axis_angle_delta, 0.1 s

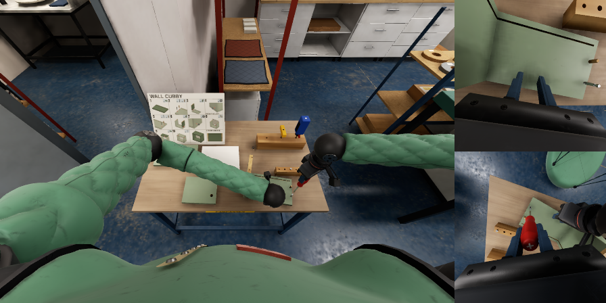R 451 -317 220, 1 0 -100, -51 86 0, 27. L 454 -189 40, 38 -7 -92, -17 -98 0, 30. Base. Head 0 54. Camera 135 -7 857, 58 0 -82, 0 -100 0

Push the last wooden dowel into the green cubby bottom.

right position: 0.0 0.0 0.0; gripper: 0.0
left position: 0.0 0.0 -1.3; rotation: -0.67 -0.11 -0.74 0.2
base: 0.0 0.0 0.0
